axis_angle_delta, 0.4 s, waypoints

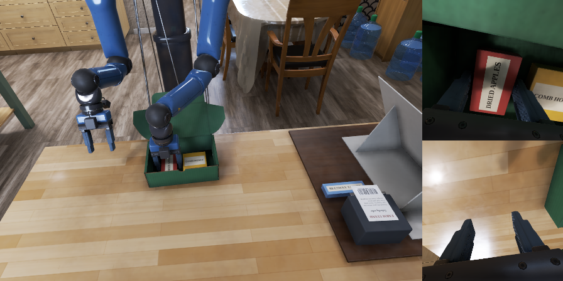R 465 -225 118, 38 2 -93, -5 100 0, 60. L 472 -10 19, 0 0 -100, -6 100 0, 66. Base. Camera 1108 142 705, -74 1 -67, 5 100 -4

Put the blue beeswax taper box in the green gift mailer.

right position: 0.0 0.0 0.0
left position: 0.0 0.0 2.4; rotation: -0.38 -0.92 -0.08 0.1; gripper: 6.8
base: 0.0 0.0 0.0
